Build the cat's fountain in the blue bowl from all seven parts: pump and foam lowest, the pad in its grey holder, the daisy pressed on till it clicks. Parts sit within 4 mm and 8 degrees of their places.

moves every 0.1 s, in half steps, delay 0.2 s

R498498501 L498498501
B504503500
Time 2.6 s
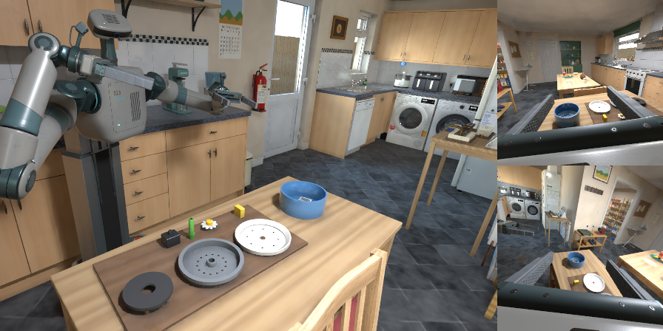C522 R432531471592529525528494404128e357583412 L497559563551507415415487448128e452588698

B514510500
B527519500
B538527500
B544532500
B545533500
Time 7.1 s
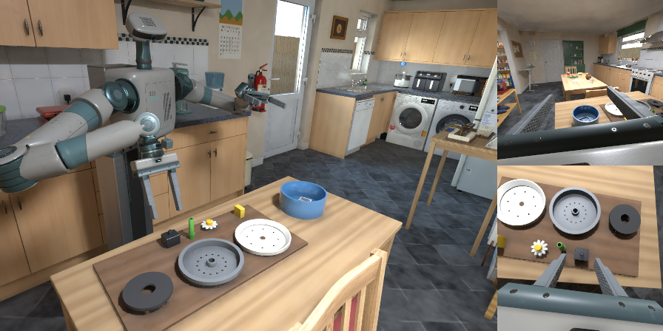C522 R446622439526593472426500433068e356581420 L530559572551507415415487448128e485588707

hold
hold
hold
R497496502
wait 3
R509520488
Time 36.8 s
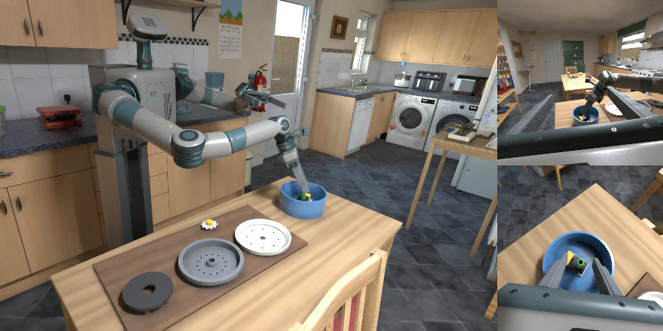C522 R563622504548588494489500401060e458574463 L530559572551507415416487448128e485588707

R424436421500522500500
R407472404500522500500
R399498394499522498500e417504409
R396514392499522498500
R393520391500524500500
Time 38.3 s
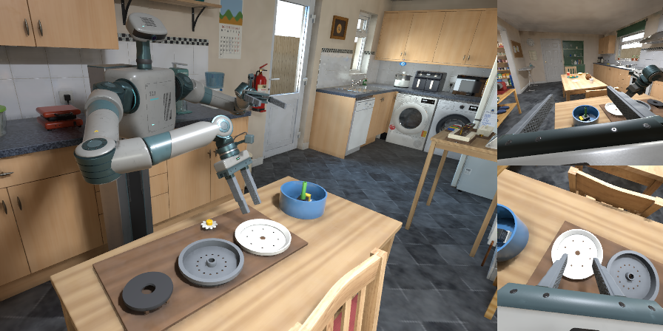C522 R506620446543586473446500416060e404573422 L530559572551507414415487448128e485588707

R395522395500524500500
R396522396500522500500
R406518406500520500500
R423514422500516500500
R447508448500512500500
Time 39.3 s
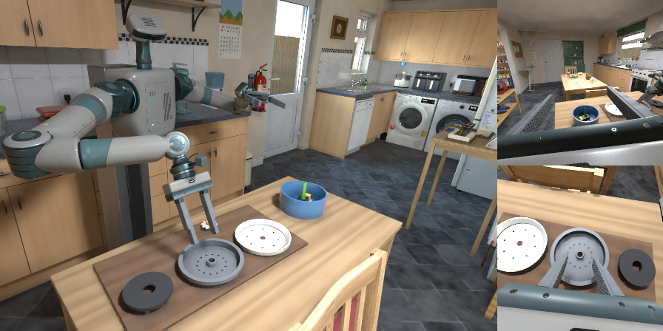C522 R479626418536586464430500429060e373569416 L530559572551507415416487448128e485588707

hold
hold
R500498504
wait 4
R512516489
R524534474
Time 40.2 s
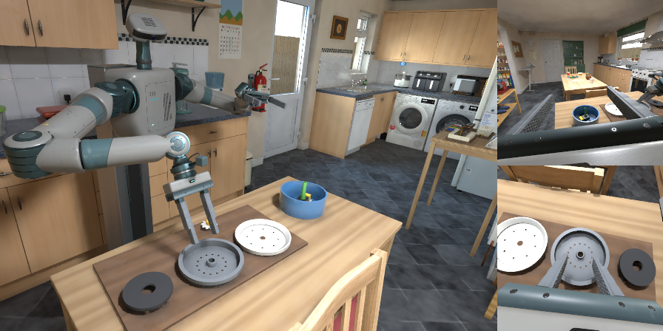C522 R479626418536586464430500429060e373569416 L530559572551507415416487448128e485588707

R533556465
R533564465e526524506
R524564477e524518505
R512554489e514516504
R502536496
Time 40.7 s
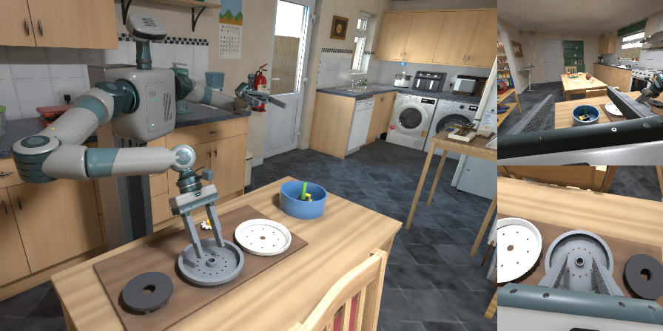C522 R485636412536586465430500429060e377572417 L530559572551507415416487448128e485588707

hold
hold
hold
hold
R498498501499500498460
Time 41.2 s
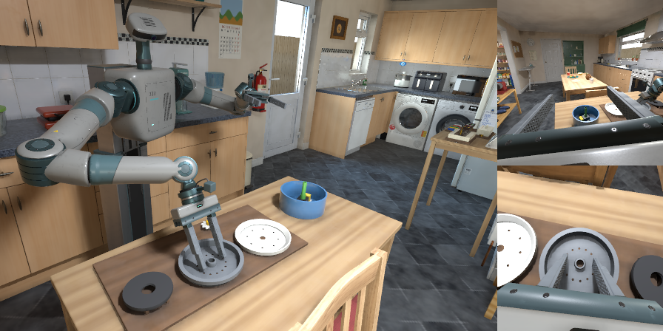C522 R485641412536586464430500429060e378574417 L530559572551507415416487448128e485588707

R498498501499500498460
R498498501500500500460
R498498501500500500490
R499494503500500500490
R500472504500498500490
R506446510500494500500
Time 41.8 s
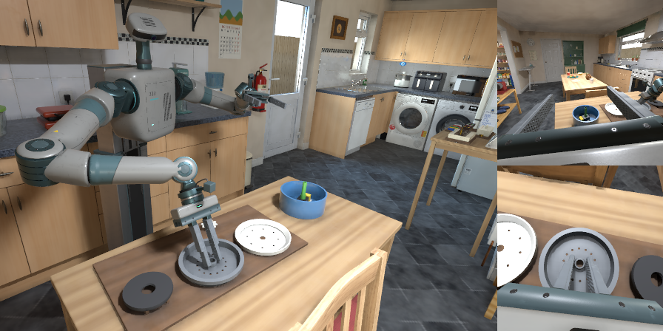C522 R485641412537586464430500429028e377574417 L530559572551507415416487448128e485588707

R527426535500486500500
R552424562500478500500
R577434589500472500500
R590446603498470501500
R595456609498470501500e604506520
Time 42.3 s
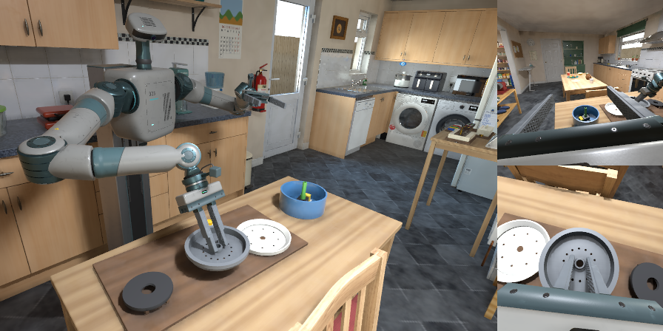C522 R494628422541586469439500420027e383572417 L530559572551507415416487448128e485588707

R598458612500468500500e606500524
R598460612502468499500
R596460613501468497500
R596460613501468497500
R596460613499470498500
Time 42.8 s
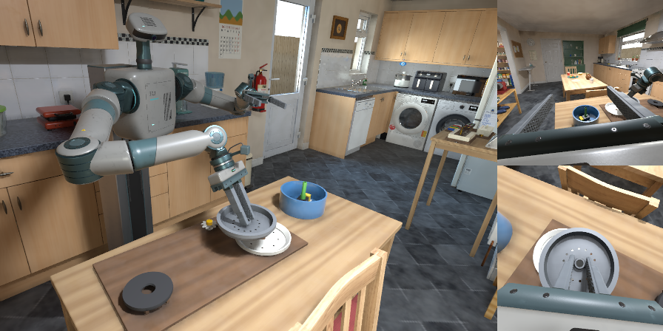C522 R512621441545586478456500410027e404573422 L530559572551507415416487448128e485588707

R598460612500470500500
R597460610500470500500
R594460610500468500500
R589462606501470497500e596480558
R576466590501474497500
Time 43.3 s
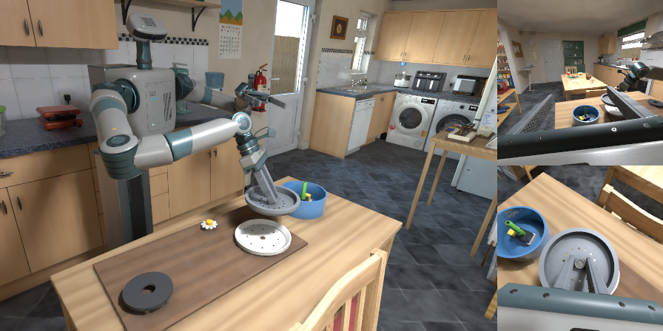C522 R535613466549586489479500402027e426572432 L530559572551507415416487448128e485588707

R558472573501480497500
R534482543
R515490521
hold
hold
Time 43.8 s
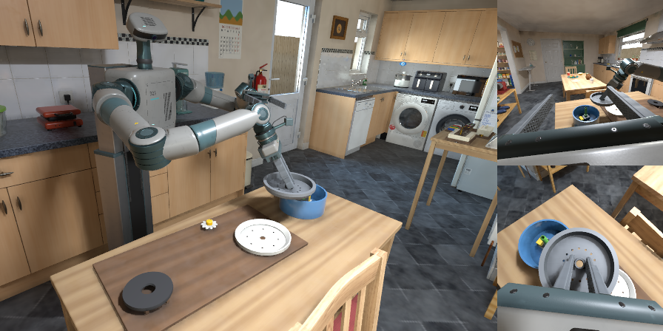C522 R544609477551586495490500401027e438569439 L530559572551507415416487448128e485588707

hold
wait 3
R496498498
hold
hold
hold
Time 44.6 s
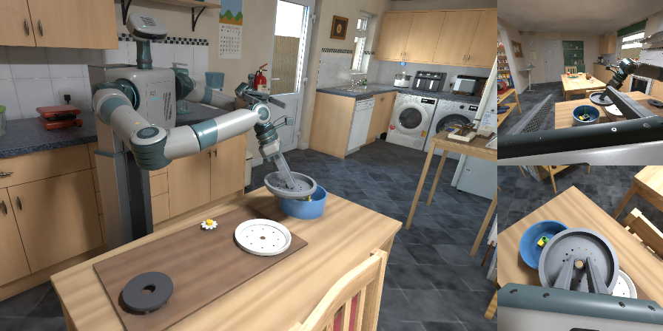C522 R544609477551586495490500401027e438569439 L530559572551507415416487448128e485588707

R513498522
R531498545499500503500
R549498573
R560498588
R562500596
R564502595500500500500
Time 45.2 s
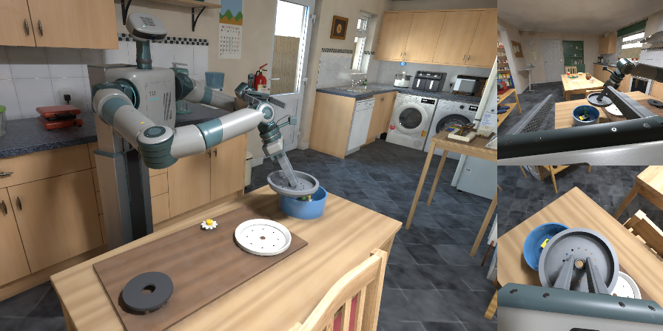C522 R550609484550587495490500401027e446568447 L530559572551507415416487448128e485588707

R556508585
R548514571
R529522546500500500500
R513524522
R501526506
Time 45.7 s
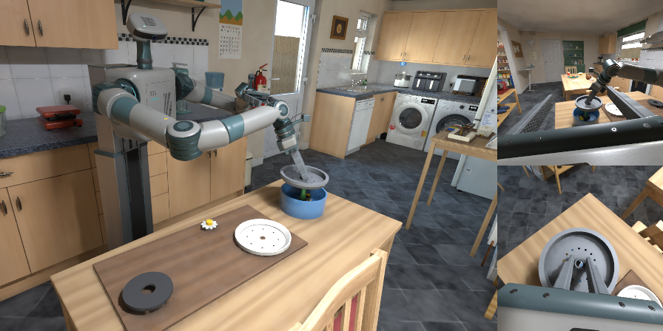C522 R563612503549587495490500401027e459568461 L530559573551507415416487448128e485588707

R498524501
R497518499502500499500
hold
hold
hold
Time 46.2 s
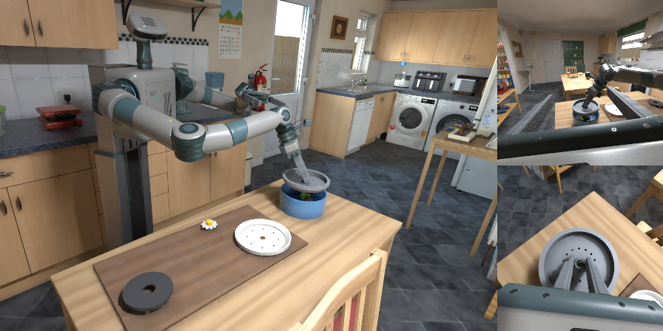C522 R564617504549587495490500401027e459571462 L530559572551507415415487448128e485588707

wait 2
R497516499
R497536499
R497548499
R496544498
R496538498
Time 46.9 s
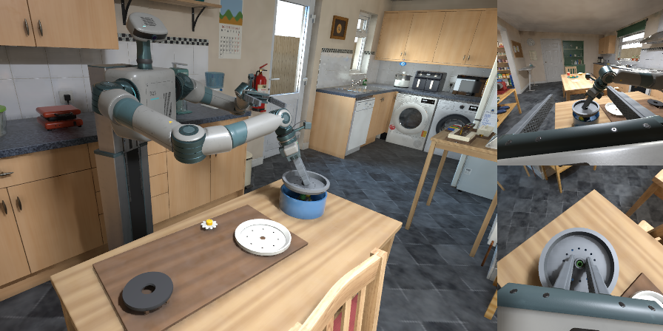C522 R563621504549587495490500401027e458573463 L530559572551507415416487448128e485588707

R495532499
R497520499
hold
hold
hold
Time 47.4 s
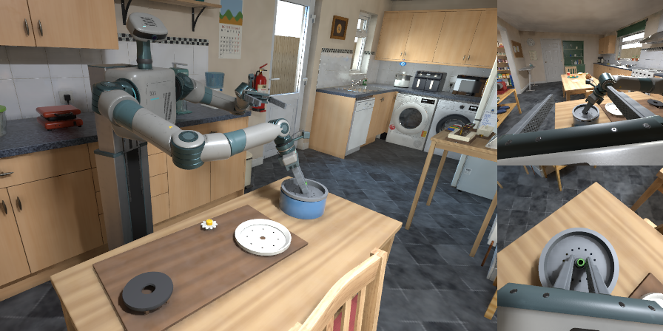C522 R563628504549587495490500401027e458577463 L530559572551507415416487448128e485588707

R497500499500500500540
R497500499500500500540
R497500499500500500540
R497498499500500500540
R497496499500500500539
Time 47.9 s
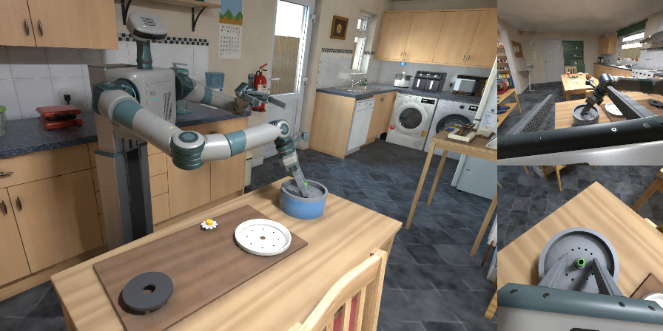C522 R564628504549587495490500401082e458577463 L530559572551507415416487448128e485588707

hold
hold
hold
R497492499
R496470498500502500500
R492444493500504500500
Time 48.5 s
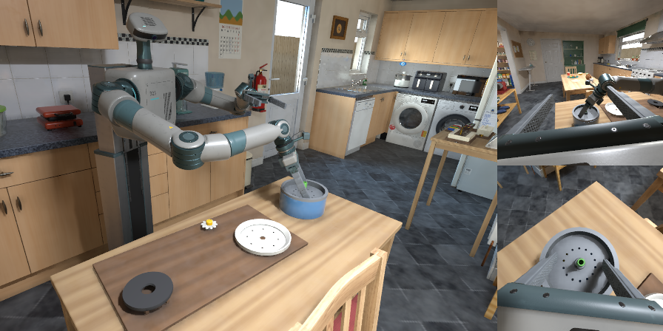C522 R564628504549587495490500401108e458577463 L530559572551507415416487448128e485588707

R472424472500510500500
R446420446499516498500
R419442420499522498500
R403470404500524500500
R395492395500526500500
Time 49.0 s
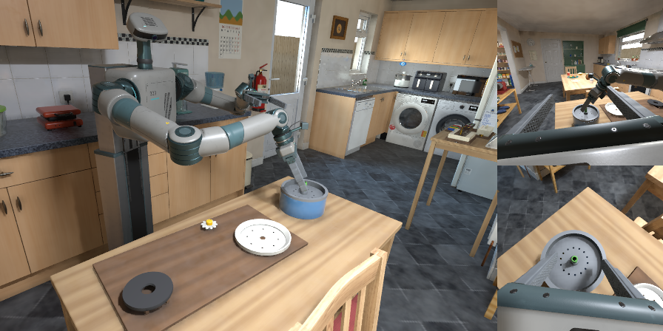C522 R557616497549587491482500402108e454571456 L530559573551507414415487448128e485588707

R390504390500526500500
R390508390500526500500
R387510390500524500500e404504422
R388508391500524500500e399500425
R387510390500524500500
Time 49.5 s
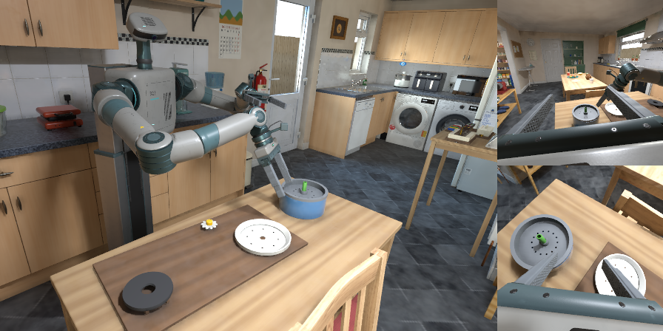C522 R536615476547586482465500406108e436573439 L530559572551507414415487448128e485588707

R388510391500526500500
R388510391498526501500
R389508393498526501500
R389508393498524501500
R391508392500524500500
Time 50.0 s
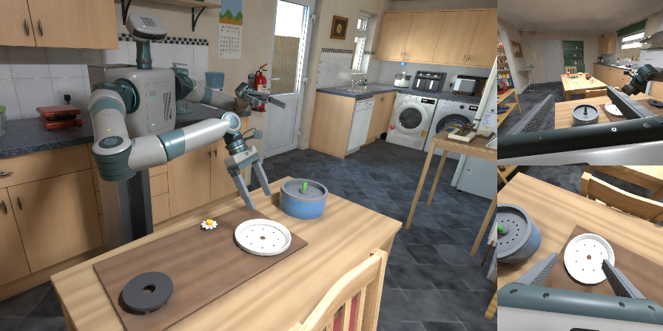C522 R513618454544586474449500414108e413573425 L530559572551507414415487448128e485588707

R388508391500526500500e383482462
R388508391500526500500
R389508393500526500500
R389508393500524500500
R390508395500524500500
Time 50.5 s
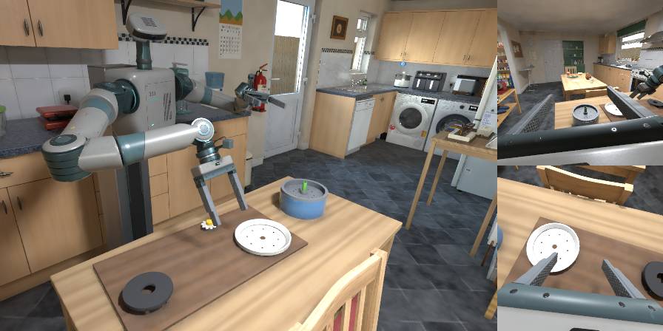C522 R489620430539586466433501425108e388570418 L530559572551507414415487448128e485588707

R388508394498526501500
R389506396498526501500
R389506396500526500500
R390506395500524500500
R390508395499524498500
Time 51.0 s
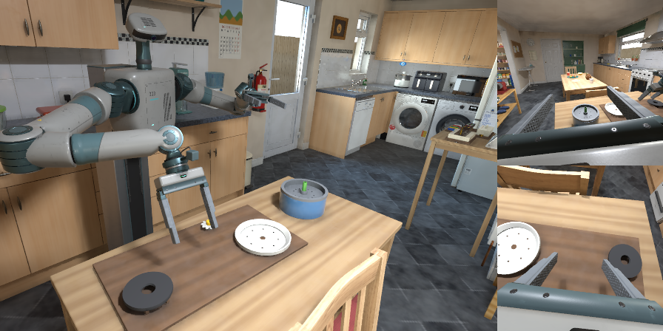C522 R466622408532586460421501438108e364564416 L530559572551507414415487448128e485588707

R395506399497524499500
R409506414499520498500
R428502435500516500500
R455500462500510500500
R477498481
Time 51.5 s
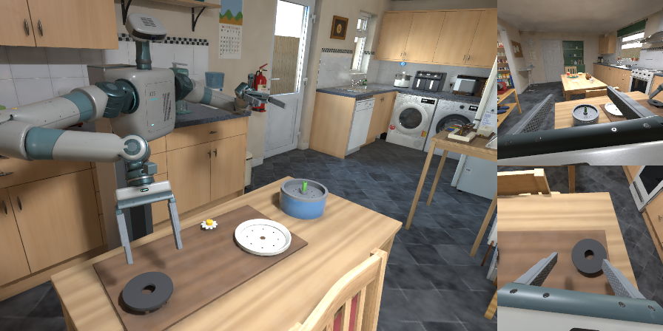C522 R449623391527585455414501449108e346557418 L530559572551507415415487448128e485588707

hold
hold
hold
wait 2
R500498504
hold
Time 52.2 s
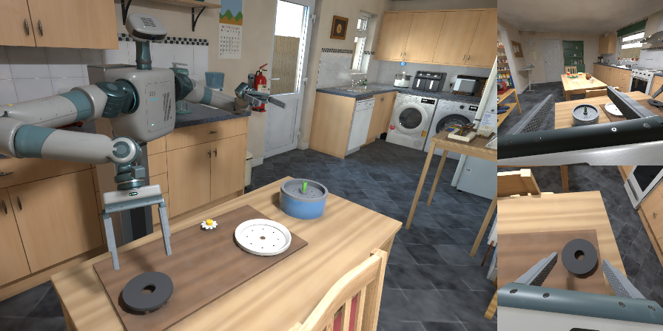C522 R446623389526585455413501451108e344556419 L530559572551507415415487448128e485589707

hold
hold
hold
R506518487500500500520
R516538472
R523560459
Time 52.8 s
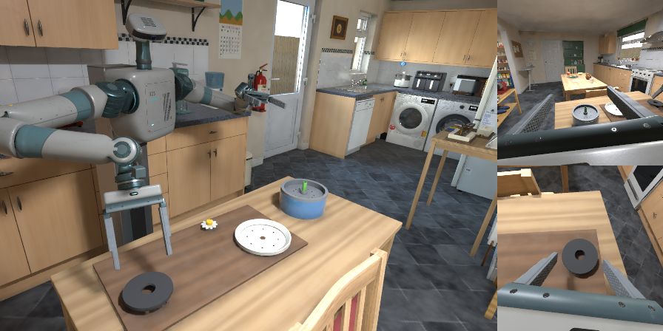C522 R447625388526585455413501451128e344556419 L530559572551507415416487448128e485589707

R524568458
R516562468
R509548483
R501528495
R498512501
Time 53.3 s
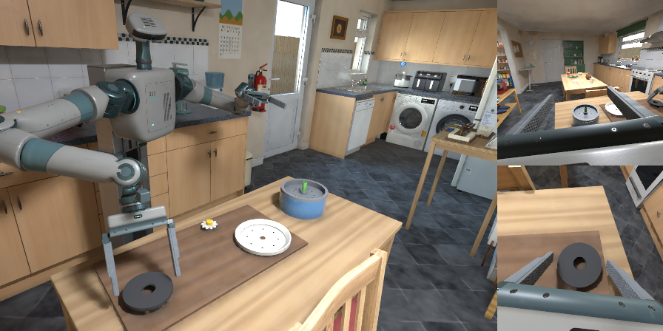C522 R451636381526586455413501451128e350561418 L530559572551507415416487448128e485588707

hold
hold
hold
R499498503500500500460
R499496503500500500460
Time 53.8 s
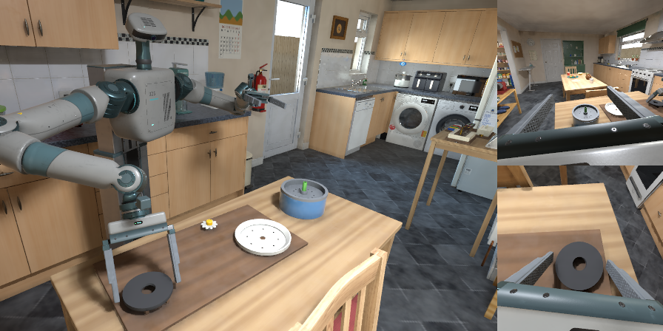C522 R451638381526585455413501451128e350561418 L530559572551507415416487448128e485588707

R499496503500500500460
R498496501500500500490
R499484503500500500490
R502458503500498500490
R518438522499492498500
R544432551500484500500e520494495
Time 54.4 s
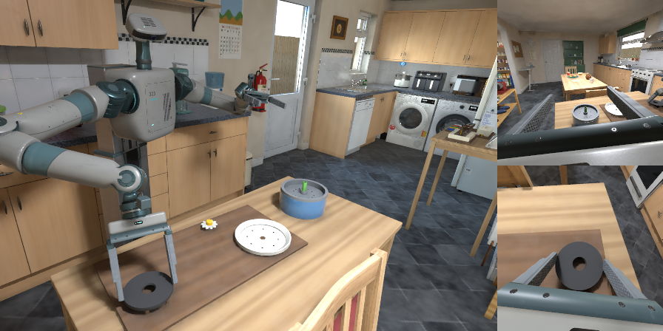C522 R451636381526585455413501451111e350561418 L530559572551507415416487448128e485589707

R568442581500478500500e544506493
R588456599498474501500e567518491
R595470609498474501500e578526492
R600476613500474500500e587528494
R599478614500472500500
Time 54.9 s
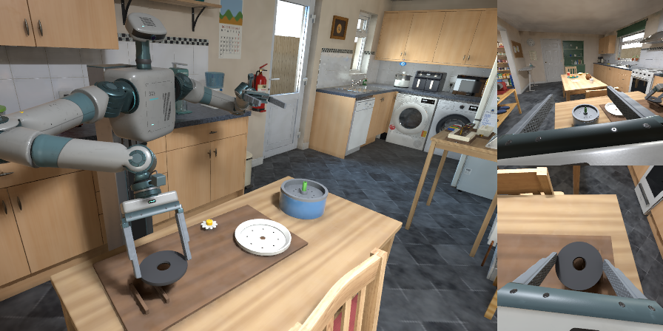C522 R462626394531585458419500441111e358562417 L530559572551507415416487448128e485588707

R599478614500472500500
R598480617500472500500
R600480616500474500500
R600480616500474500500e614522513
R600480616500472500500e617516518
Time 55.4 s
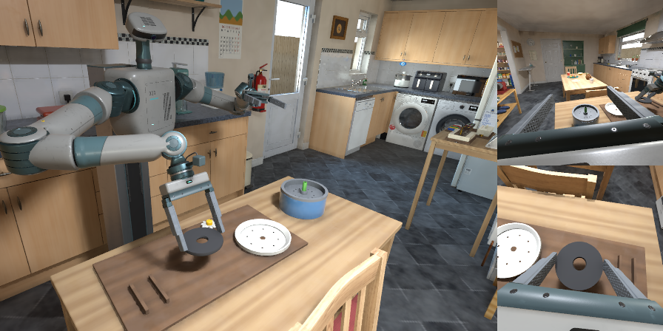C522 R485622419539585465433500425111e377568416 L530559572551507415416487448128e485588707

R599480614500472500500
R597478615500472500500
R597478615500472500500
R597478615500474500500
R597480615500474500500
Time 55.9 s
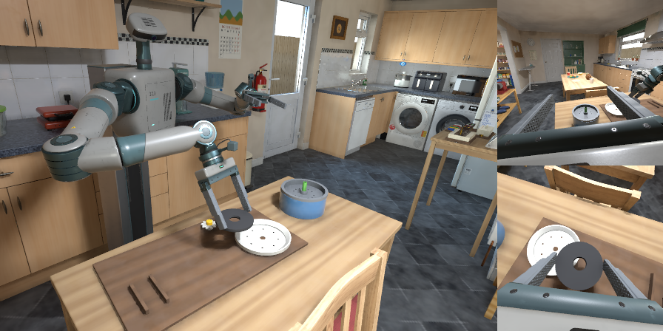C522 R505619442544586473449499414111e400571421 L530559572551507415416487448128e485588707

R597480615500474500500e614500549
R597480615499472498500e613496555
R597478615499472498500e608494558
R597480615500472500500e606492563
R597478615502472499500
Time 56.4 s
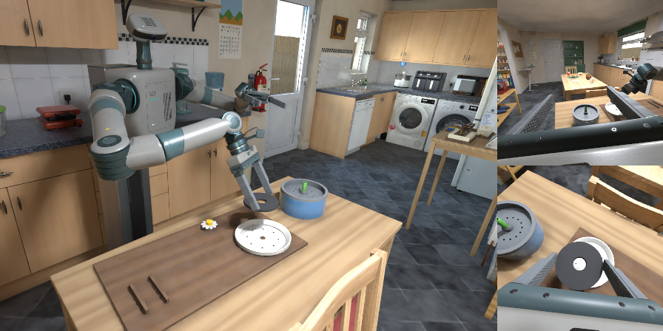C522 R526615464548586481466499406111e424571430 L530559572551507415416487448128e485588707

R596480613502474499500
R593480612501474497500
R583482600499476498500
R569482583499480498500
R548486558500486500500
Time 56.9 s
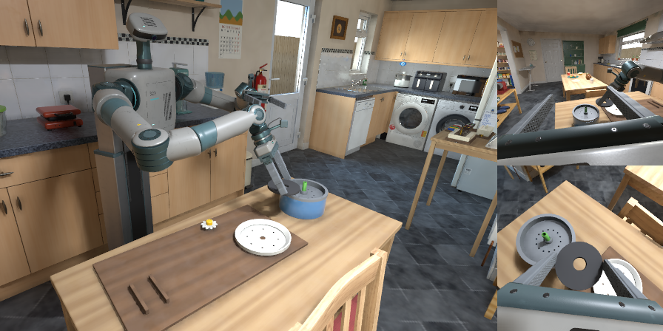C522 R544612485550586490482499402111e444570445 L530559572552507415416487448128e485588707

hold
R507496512
hold
hold
hold
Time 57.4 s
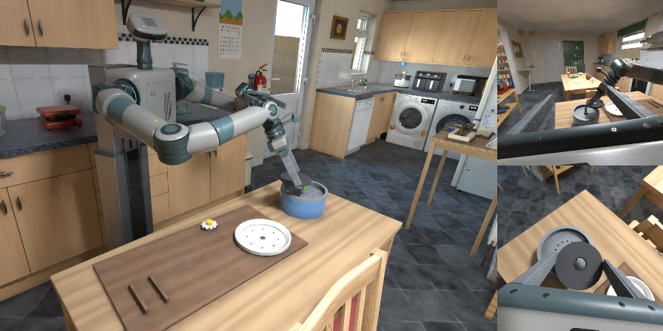C522 R552610494550586494490499401111e450569450 L530559572551507415416487448128e485588707

hold
hold
R496498498
R495498496
hold
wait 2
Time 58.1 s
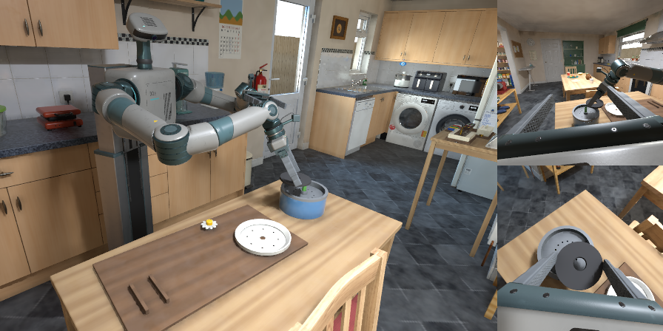C522 R552610494550586494490499401111e449569450 L530559572551507415416487448128e485588707

hold
R519500517501500502500
R541502534500500504500
R561508553500500504500
R567518556500500504500
R550534543
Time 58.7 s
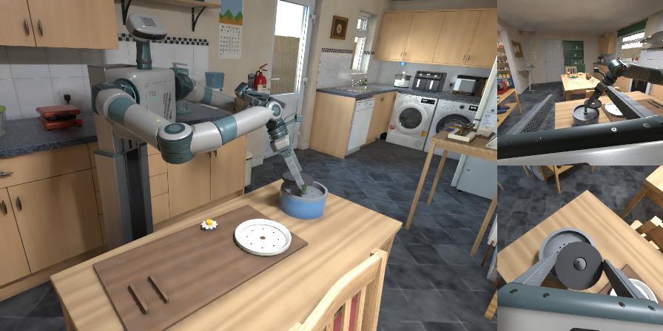C522 R557611498548587494490499400111e455568456 L530559572552507415416487448128e485588707

R525550523
R506558506
R497558499
R496548498
R497538499
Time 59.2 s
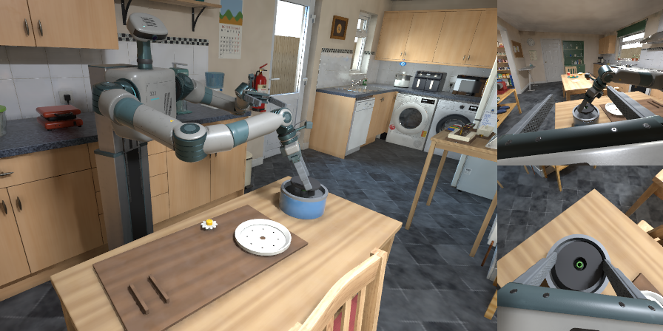C522 R564622503548588495490499401111e459572463 L530559572551507415415487448128e485588707

R497530499
R497528499
R497518499
hold
hold
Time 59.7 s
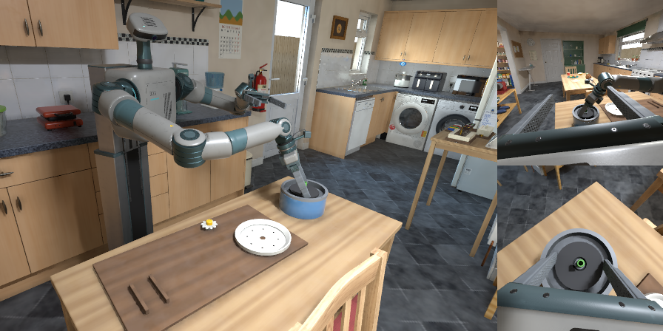C522 R564628504548588495490499400111e458576463 L530559573551507415416487448128e485588707

hold
R497500499500500500514
R497498499500500500511
hold
hold
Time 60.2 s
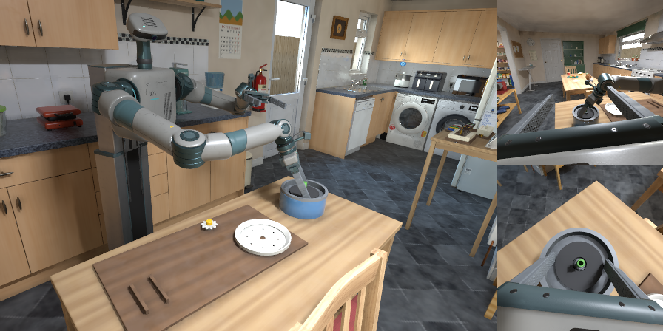C522 R564628504548588495490499400122e458576464 L530559572551507415416487448128e485588707

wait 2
R497492499
R497470499
R495444496502502503500
R484418481502506508500
R468408461504510514500
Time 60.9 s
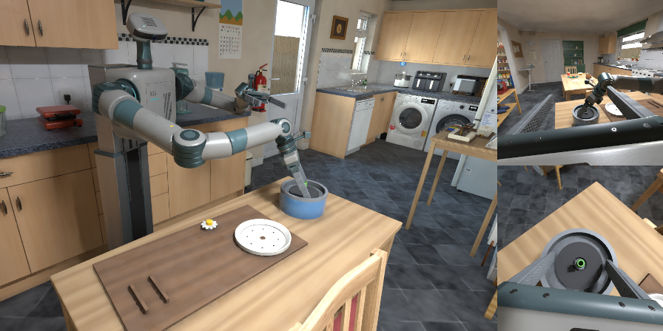C522 R564623503547588495490500401122e459574463 L530559572551507415416487448128e485588707

R447428429506514518500
R432458403507516519500
R421492384507516519500
R416514380506516522500
R416524380506514522500
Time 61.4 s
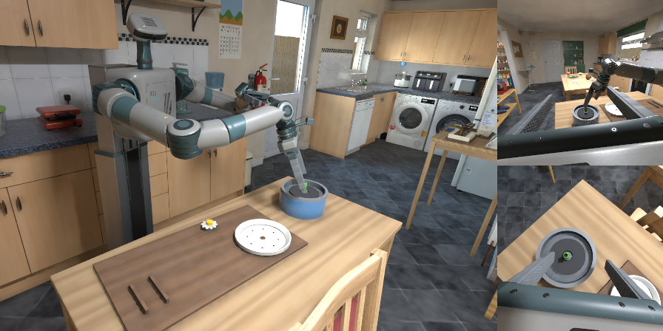C522 R554613490537593494481501402122e454566455 L530559572551507414415487448128e485588707

R417528381506514522500
R417530381507516519500
R417530381507516519500
R415530381505516520500
R416530382505516520500
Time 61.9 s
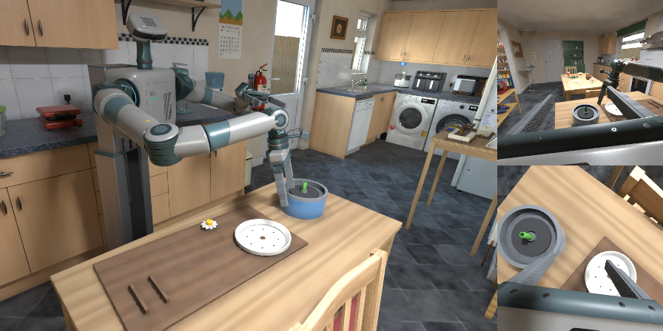C522 R538618466523597495470502405122e442568443 L530559572551507414415487448128e485588707

R416530382505516520500
R418528383505516520500
R419526385505514520500
R422526390507514519500
R434522406505512516500
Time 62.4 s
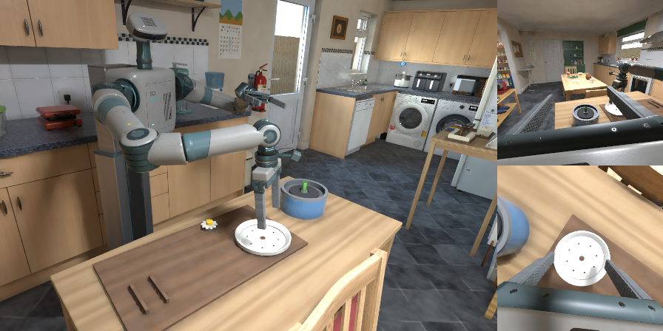C522 R520625440508600498459501409122e431569434 L530559572551507415415487448128e485588707

R446516427504510514500
R468508456
hold
R492500493
hold
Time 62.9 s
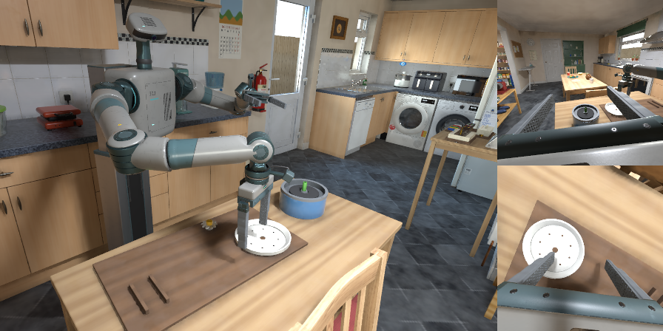C522 R511628428500600500454500411122e426569431 L530559572551507415416487448128e485588707

hold
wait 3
R499498503
hold
R499498503
hold
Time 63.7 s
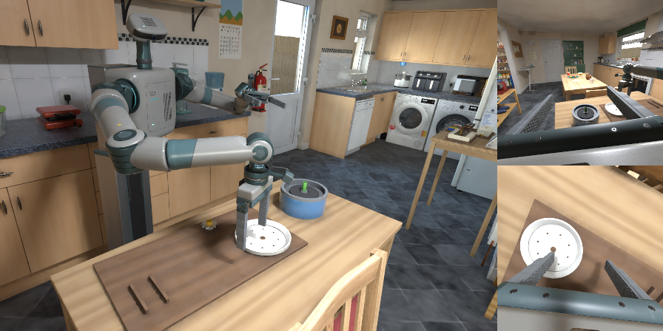C522 R511628428500600500454500411122e426569431 L530559572551507415416487448128e485588707

hold
R498522501500500500460
R498544501500500500460
R498566501500500500460
R500570500500500500460
R497560499500500500466
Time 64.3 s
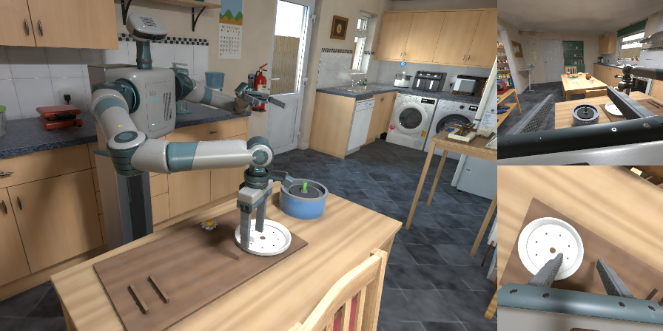C522 R511634428500600500454500411072e426571432 L530559572551507415416487448128e485588707

R497546499
R498526501
R498512501
hold
hold
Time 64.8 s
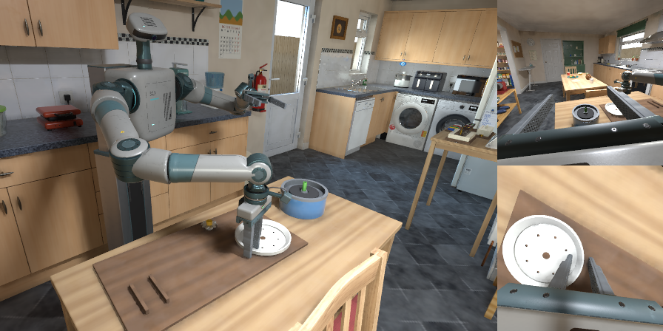C522 R511643428499600500454500411038e426575433 L530559572551507415416487448128e485588707

hold
R498500501500500500462
hold
hold
hold
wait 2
